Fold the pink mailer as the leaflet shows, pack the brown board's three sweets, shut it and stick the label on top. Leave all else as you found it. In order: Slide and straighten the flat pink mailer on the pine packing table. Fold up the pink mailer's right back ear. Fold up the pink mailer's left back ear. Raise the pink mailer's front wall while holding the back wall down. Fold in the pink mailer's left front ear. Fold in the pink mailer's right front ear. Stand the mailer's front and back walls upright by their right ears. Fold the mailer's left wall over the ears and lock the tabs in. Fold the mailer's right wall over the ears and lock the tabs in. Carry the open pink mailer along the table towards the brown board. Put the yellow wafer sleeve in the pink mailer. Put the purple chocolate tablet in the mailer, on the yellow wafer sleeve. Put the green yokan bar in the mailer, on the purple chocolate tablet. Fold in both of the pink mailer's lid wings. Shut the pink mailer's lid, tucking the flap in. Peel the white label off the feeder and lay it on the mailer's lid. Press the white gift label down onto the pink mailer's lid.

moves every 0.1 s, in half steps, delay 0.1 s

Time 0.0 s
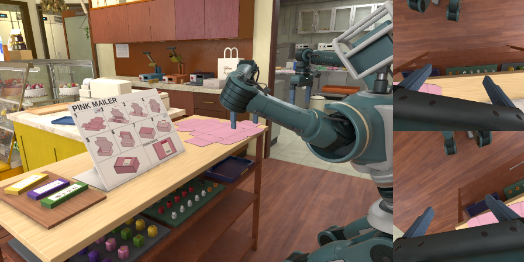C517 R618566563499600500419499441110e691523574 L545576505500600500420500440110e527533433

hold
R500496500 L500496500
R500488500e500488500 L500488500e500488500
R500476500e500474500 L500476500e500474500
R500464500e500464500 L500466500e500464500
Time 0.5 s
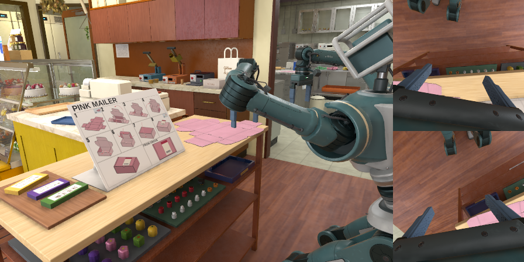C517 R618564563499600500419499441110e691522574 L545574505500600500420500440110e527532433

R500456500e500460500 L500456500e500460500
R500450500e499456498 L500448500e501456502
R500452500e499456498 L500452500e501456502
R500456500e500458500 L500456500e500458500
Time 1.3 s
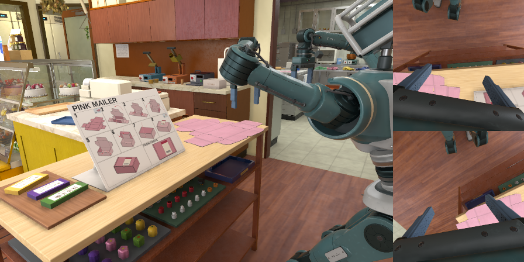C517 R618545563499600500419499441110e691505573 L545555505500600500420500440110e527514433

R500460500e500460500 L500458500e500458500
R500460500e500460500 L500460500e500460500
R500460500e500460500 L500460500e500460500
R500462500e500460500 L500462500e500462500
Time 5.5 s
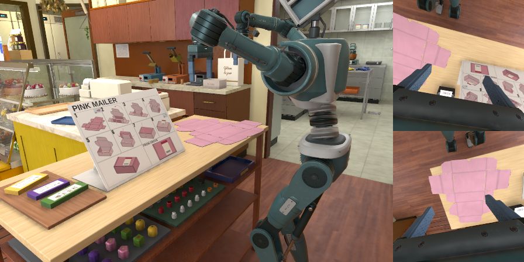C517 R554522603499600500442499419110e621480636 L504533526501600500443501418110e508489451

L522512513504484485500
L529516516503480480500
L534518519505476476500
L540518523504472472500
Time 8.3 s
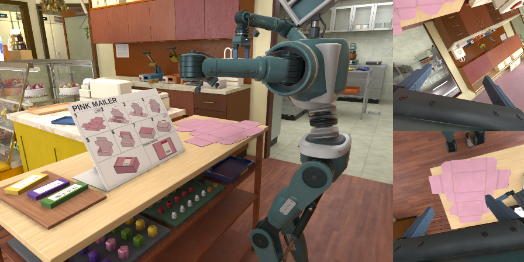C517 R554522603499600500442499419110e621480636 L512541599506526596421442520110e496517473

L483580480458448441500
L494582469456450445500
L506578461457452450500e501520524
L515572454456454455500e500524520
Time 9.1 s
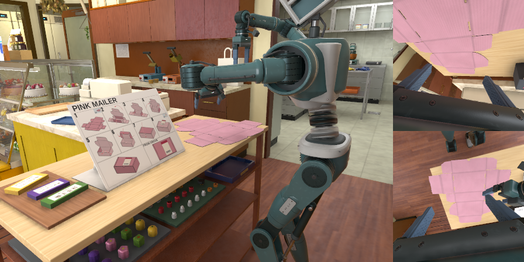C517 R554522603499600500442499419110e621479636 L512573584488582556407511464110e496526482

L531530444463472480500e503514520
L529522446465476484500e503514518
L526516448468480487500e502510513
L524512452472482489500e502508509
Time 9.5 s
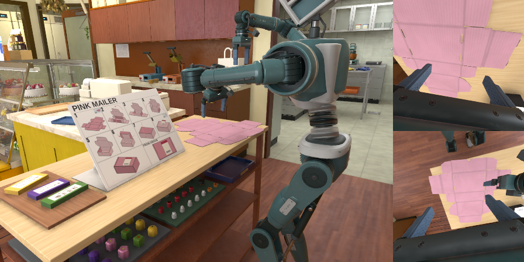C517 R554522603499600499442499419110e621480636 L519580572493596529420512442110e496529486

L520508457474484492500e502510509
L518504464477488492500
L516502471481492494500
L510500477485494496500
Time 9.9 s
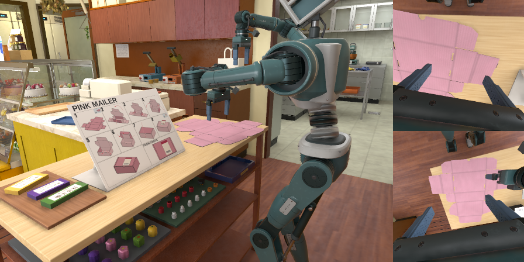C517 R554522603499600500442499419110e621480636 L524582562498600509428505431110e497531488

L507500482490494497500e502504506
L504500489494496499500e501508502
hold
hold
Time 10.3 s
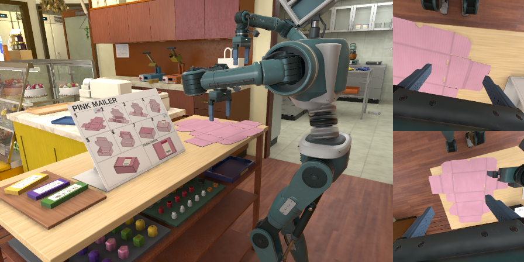C517 R554522603499600499442499419110e621480636 L525582558500600500431500428110e497531489

L500500500
hold
R498502494496502501500
R495504484491506502500
R492506476485510504500
R489508466479514506500
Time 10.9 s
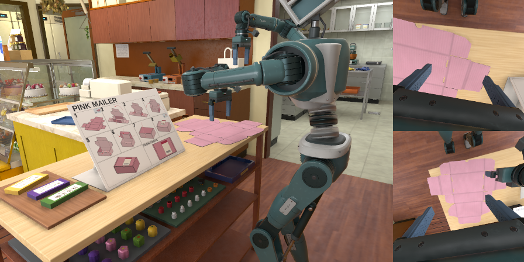C517 R554523601499600496440496420110e621480636 L526582558500600500431500428110e497531489

R485508456474518505500e499508506
R483504448468522504500e499508506
R482500439460528503500e499514508
R478494431453534500500e500520510
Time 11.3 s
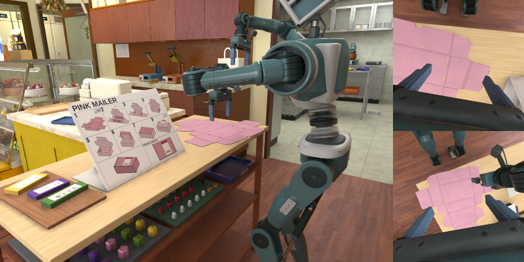C517 R551524592493597478430480431110e620482637 L526581558500600500431500428110e497531489

R474486429449538498500e500522510
R472474426442542493500e500524513
R469464428436546488500e501526514
R464454435431552482500
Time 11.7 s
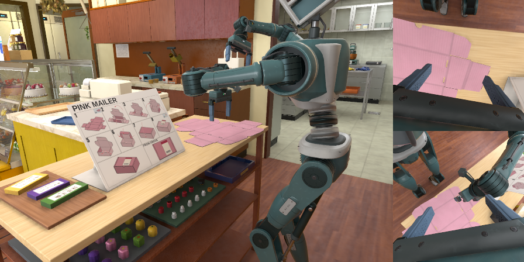C517 R545521577484582446415461465110e620487639 L525581558500600500431500428110e497531489

R460442443425556476500
R455432456419556468500
R448428477414558459500
R440428497410558453500
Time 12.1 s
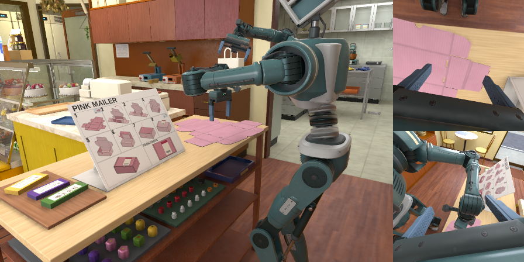C517 R537509564468548418406475523110e620493642 L526582558500600500431500428110e497531489

R436432518406558448500
R431442542404556442500
R429458566400554437500
R429480586396554435500
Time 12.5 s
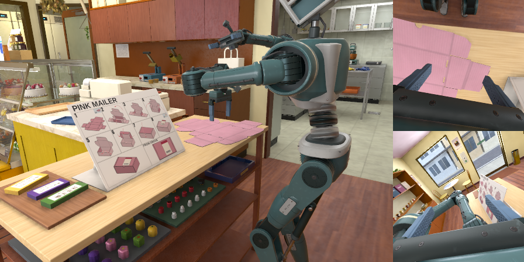C517 R523494568441506419428540556110e621500645 L526582558500600500431500428110e497531489

R434506599394554435500
R443532610392554433500
R455560616394554432500
R469586616395554434500e512532506
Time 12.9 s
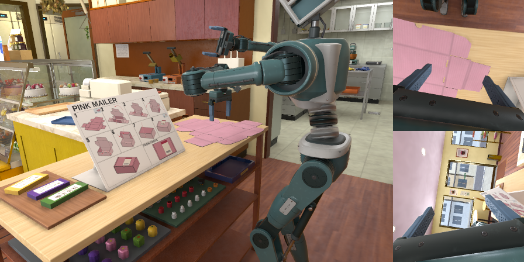C517 R509495589412490453481597515110e624508647 L526582558500600500431500428110e497531489

R488608607398556437500e511530504
R505624596402558436500e515534506
R525636584408558437500e516530505
R545644566414560439500
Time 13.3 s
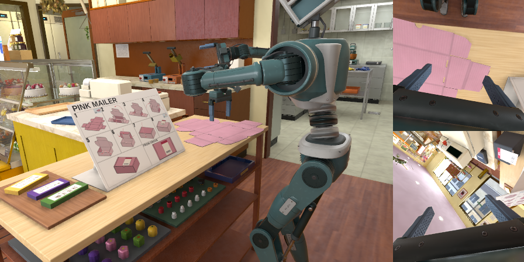C517 R505517612402516492518578440110e627516649 L526582558500600500431500428110e497531489

R563642550421562442500
R578636534430560443500
R590624520440558443500
R597610510448556444500
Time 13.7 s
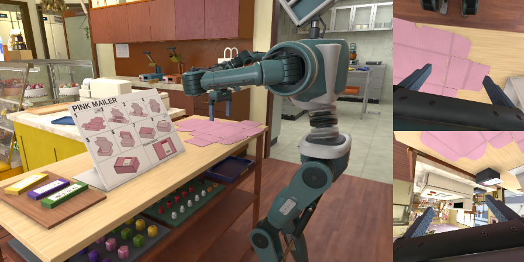C517 R518548624420559510503521402110e630522649 L525582558500600500431500428110e497531489

R600596500455552446500e513520500
R600582493464548449500e510522500
R597566490472544453500e510516500
R592552486476540455500e507514500
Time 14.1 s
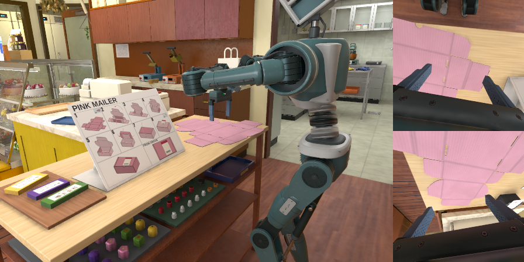C517 R540570624454588510466492406110e633526649 L526581558500600500431500428110e497531489

R582538486480534460500e507512500
R573528488486528465500e507510500
R562520489490522470500e504510499
R550514490494518475500
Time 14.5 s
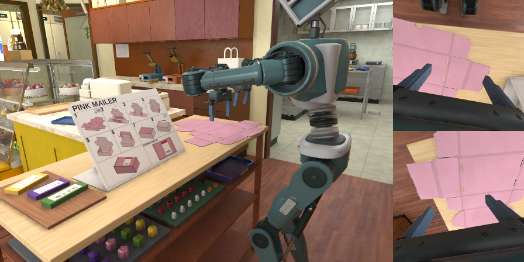C517 R559579621484599504440493420110e635529649 L526582558500600500431500428110e497531489

R538508494496512481500
R526504495496508488500
R513502498498504494500
R504502499
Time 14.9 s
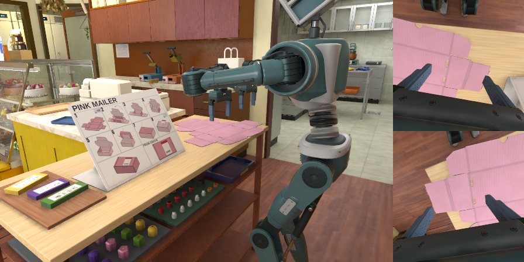C517 R568581619499600500431499427110e636529649 L525582558500600500431500428110e497531489

hold
hold
R476530515500500500460 L473520520499500498460
R453558530500502500460 L446540538499500498460
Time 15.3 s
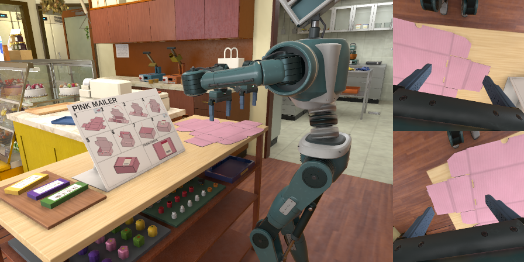C517 R568582619500600500431500428110e636530649 L525582559500600500431500428109e497531489

R442572539500500500460 L434550545500500500460
R448566537500500500460 L435550544500500500460
R471540522500500500460 L438548544500500500460
R490514507501500502460 L443544540501500502460
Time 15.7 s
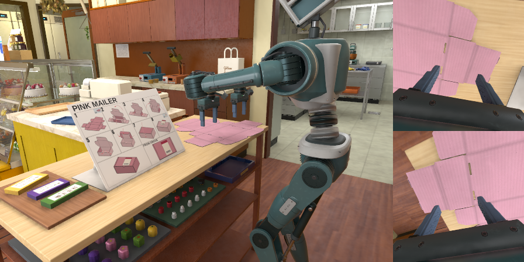C517 R557596627501600500430500428075e629535648 L511592568501600500431500428074e498535494

R498500501501500502460 L464526525501500502460
R500498500501500502460 L487508510501500502460
R500498500500500500460 L498500501501500502460
R499500498500500500460 L502500499500500500460
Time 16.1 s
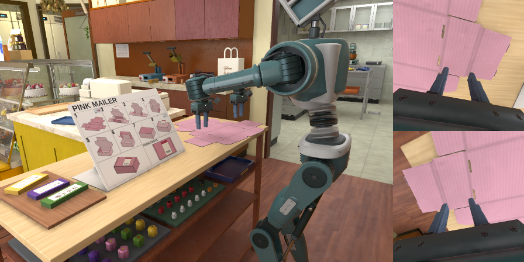C517 R556597627500600500431500428039e628536647 L505597573500600500431500428038e500538498

R499500498500500500466 L500500500500500500467
R500500500
hold
hold
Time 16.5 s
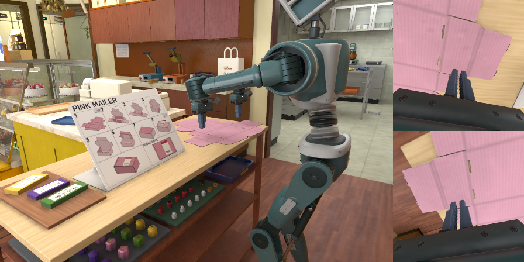C517 R556597627500600500431500428003e628536647 L505597573500600500431500428002e500538498

hold
R499520506 L499538506
R498538511 L498570511500502500500e512528516
R498548514 L499556508e508518511
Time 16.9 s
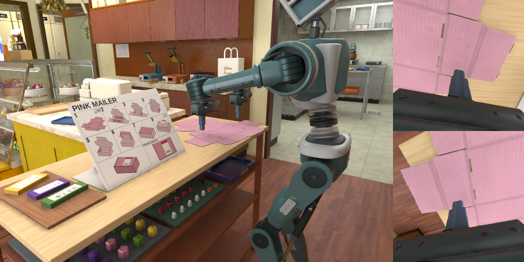C517 R556600628500600500430500428000e628537647 L505603574501600500431500428000e500539499

R498544514 L498518504
R500534507 L500506500
R500522503 L500512500
R500516500 L500516500
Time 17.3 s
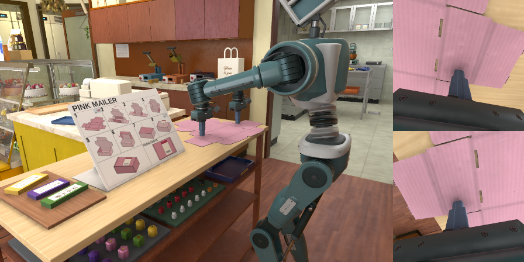C517 R556608630501600500431501428000e627540646 L504608575500600500430500428000e502542500

R499514496 L500516497
R496516488498498501500 L502516483500496500500
R492516476497494500500 L505516464497494500500
R488516461499490498500 L508516444496490498500
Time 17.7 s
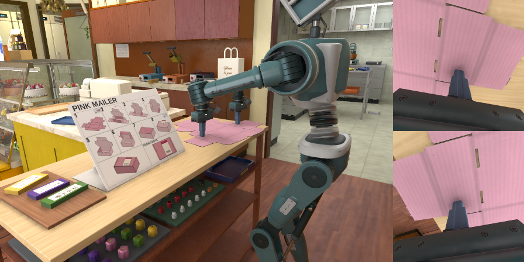C517 R556609630499600501431500427000e627541646 L505609573500600501431501427000e502542499

R486516451499488498500 L508516434496488498500
R483516448497488500500 L509516428497488500500
R485516446497486500500 L511516424497486500500
R485516446497486500500 L510516427496486498500
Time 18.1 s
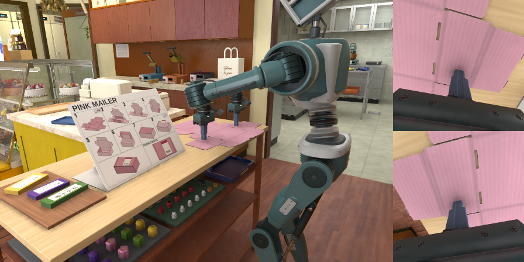C517 R552609622500600501438501422000e623542645 L507608561499600502438501422000e499543488

R486516448497488500500 L510516430496488498500
R487516452497490500500 L509516438496490498500
R490516460499490498500e476504491 L508516447496492498500
R494516475 L505516466496494498500
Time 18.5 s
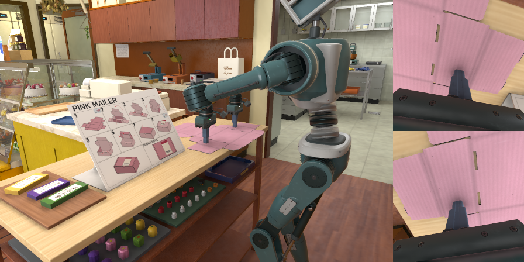C517 R549609613500600501444501417000e617544643 L508608549499600501444501417000e499542476

R498516487497498500500
hold
hold
R500496497
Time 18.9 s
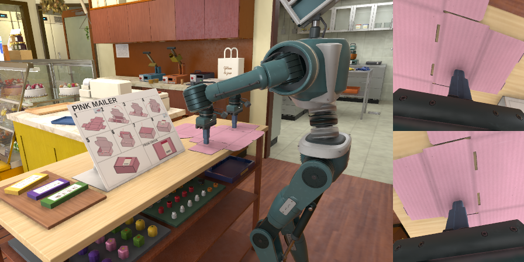C517 R549609612500600501446501416000e615543642 L509609547500600501446501416000e499542473

R498480504
R485478534500502500500
R476488561500504500500
R472498573500506500500
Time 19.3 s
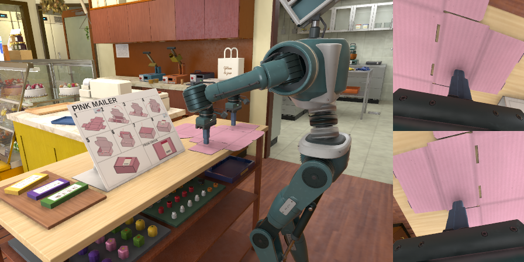C517 R547606616500600500445500416000e616542643 L509609547500600501446501416000e499542473

R474500569
R483510540500502500500
R492520513
R497524500
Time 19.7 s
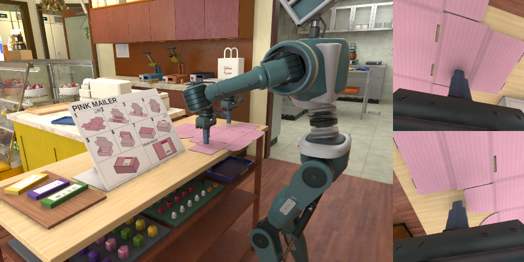C517 R543607628500600500443500418000e615541643 L509609547500600501446501416000e499542473

R498520497
R493510490
R488502484
R490496483
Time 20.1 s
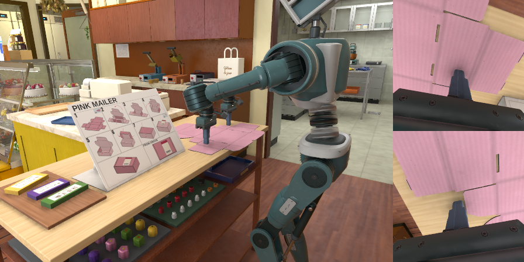C517 R542609627500600500443500418000e614543642 L509609547500600501446500416000e499542473

R494486489
R490470487
R488462484e490478503
R485458476 L502516493
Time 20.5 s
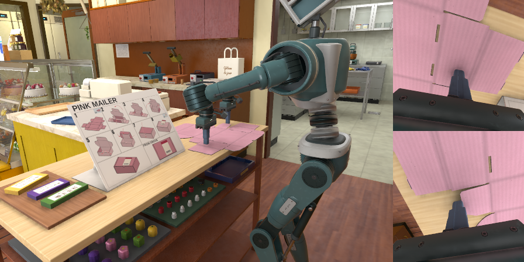C517 R541605625501600501442501418000e613542642 L509609546500600500446500416000e499542473

R479458468
R474464459
R472474456
R468486451
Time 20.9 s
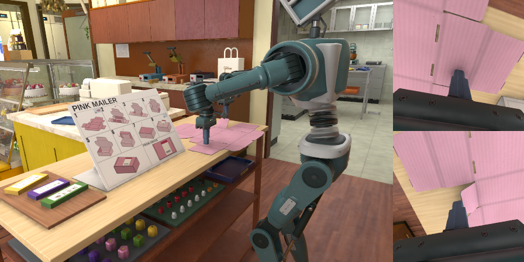C517 R537596620500600501443501418000e609537641 L509609546499600500446500416000e499542472

R468494454
R469506456497500502500
R469518458494500505500 L502512496
R472532463492500506500 L502496499e497490502
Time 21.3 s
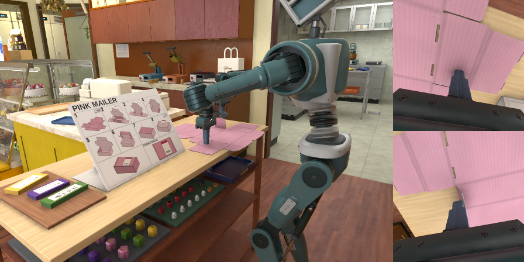C517 R530596610499600499443499418000e601538637 L509609546500600500446500416000e499542472

R477544470492500506500 L495480504
R487546480494500505500 L465478514500502500500
R494540492495500504500 L435490516500504500500
R498530497 L420496517500506500500
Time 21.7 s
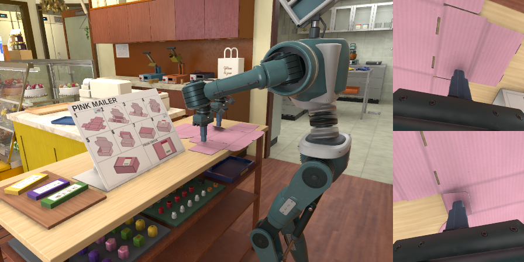C517 R526605604496600494443492418000e598543634 L504606548500600499445500416000e498540474

R499518498 L425500516
R500508500 L453510510500502500500
L486520505
L501524502
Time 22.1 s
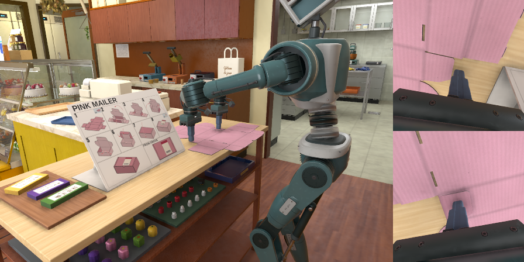C517 R526607604495600493443491418000e599545633 L491607551501600499443500418000e498539477

L501520502
L504510509
L509502516
L509496516
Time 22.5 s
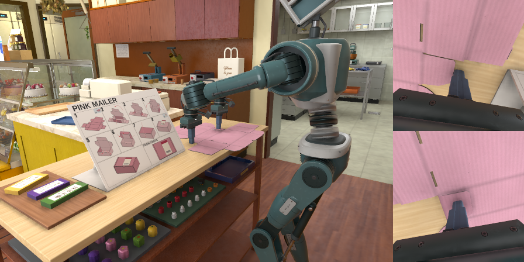C517 R526607604495600493443491418000e599545633 L492609551500600499443500418000e498541478

L510486513
L511472514
L512460519e496482508
L518456527e495478514
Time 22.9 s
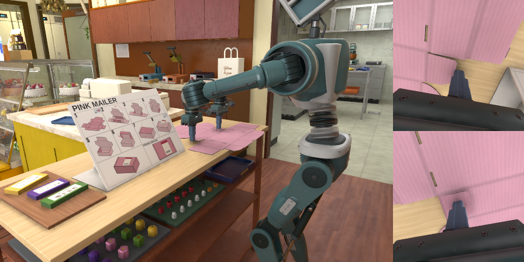C517 R526607604495600494443492418000e599545633 L493605553500600498443498418000e498540479

L524458532
L530466540
L534474545
L535490546
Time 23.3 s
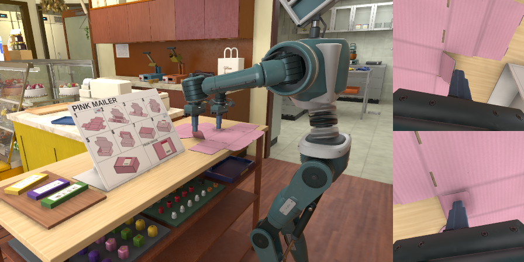C517 R526607604495600494443492418000e599545633 L497596559500600499443499418000e497536484

L531494544
L531506544505500496500
L528518544509500496500
L525532536509500496500
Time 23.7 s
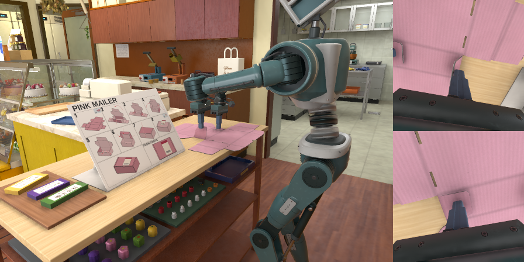C517 R526607604495600493443492418000e599545633 L504596569502600501443502418000e499537492

L520544530508500494500
L512548519506500495500e507520510
L504542509
L501530502502500499500
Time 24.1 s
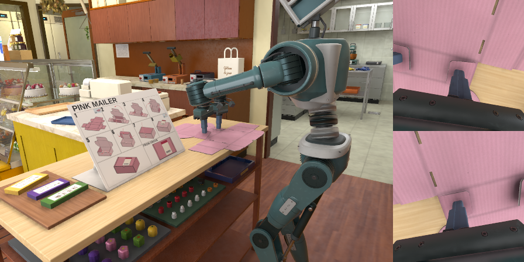C517 R526607604495600493443492418000e599545633 L508605574505600506443508418000e500542496

R500504497 L500514500
R500480497e498484504 L500482500
R500452497e496472508 L500454500
R500430500e497466510 L500430500
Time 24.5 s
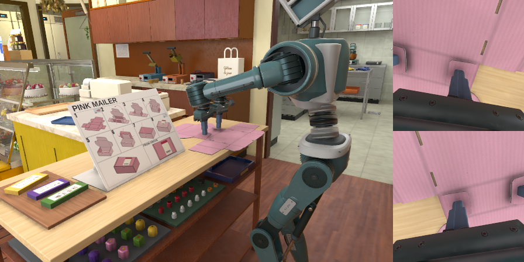C517 R526604604495600493443492418000e598544634 L508604574505600507443509418000e501543496

R498432501500496500500 L505428496500506500500
R482464503501472504500 L528452481500530507500
R465506504502446506540 L557484462501554514540
R459522498503434508540 L570502453502566516540
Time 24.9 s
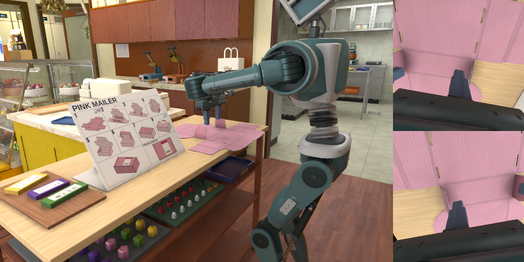C517 R524594604494600493456491411000e597539635 L512593571502600507431506428000e499536494

R460522490502430509540 L572508456502568516540
R464520482503430510540 L572516459500568517540
R465520474503430510540 L573522460500570517540e499500496
R470518467503432510540 L571522462500568517540e498498501
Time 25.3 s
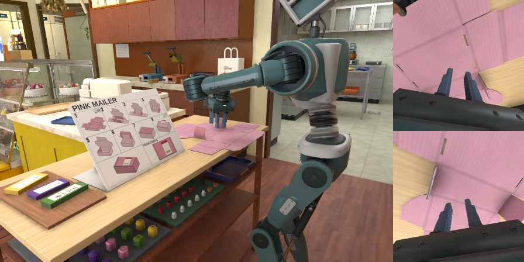C517 R515599601492599491507492401033e591540630 L528595562493599510404496471030e498537490

R472516463503432510540e475500476 L574522462503568518536e500502507
R472514463503432510534e474498475 L572522463502568516500
R472512463502432509500 L571522462500568517500
R474514462502432509500 L573524460500568517500
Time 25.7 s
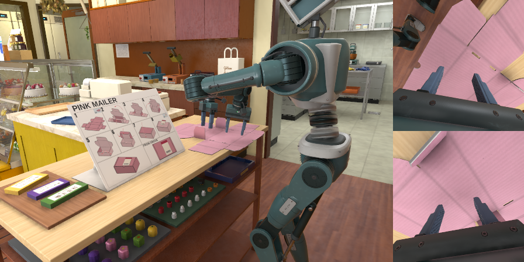C517 R509602594490599488555496417069e586540624 L544600554486598517404483523066e498537491

R476514465503436510500 L568522464502564516500
R486510478502460506500 L543512478502538509500
R495504494501486502500 L515504494500512503500
hold
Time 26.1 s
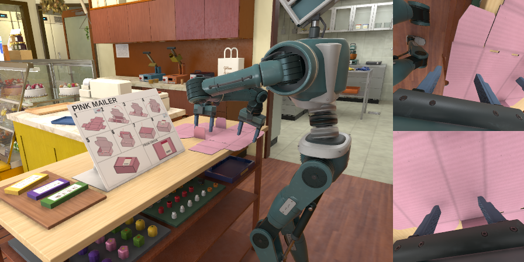C517 R505605587490599486582500443080e581542618 L555603547484596523421474555070e500539496

hold
R498512501 L495512504
R497526500 L493522508
R497534500 L493528508
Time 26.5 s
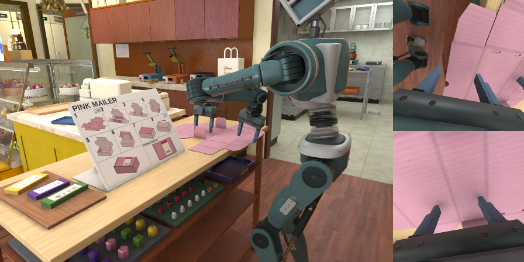C517 R505607588490599486582500443080e581542618 L555605548484596523421474555070e500540496

R497530500500498500500 L492524509
R498526501 L485514514
L478504517
L480486513
